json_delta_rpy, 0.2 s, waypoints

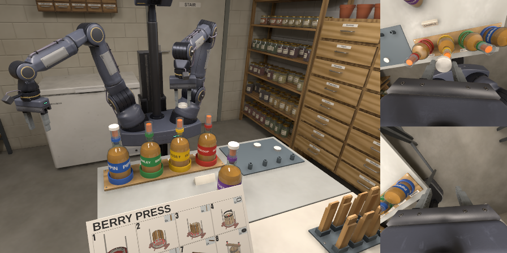R 280 -542 1032, 0 0 -100, -49 -87 0, 60. L 348 39 1091, 0 1 -100, -26 -96 -1, 41. Base. Camera 1269 -271 1447, -84 32 -43, 34 94 2

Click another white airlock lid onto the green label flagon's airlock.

{"right": {"position": {"x": 0.0, "y": 0.2, "z": -0.2}}, "left": {"position": {"x": -3.1, "y": -53.0, "z": -4.6}, "rotation": {"roll": -0.4, "pitch": 0.0, "yaw": -3.0}, "grip": 0.32}}
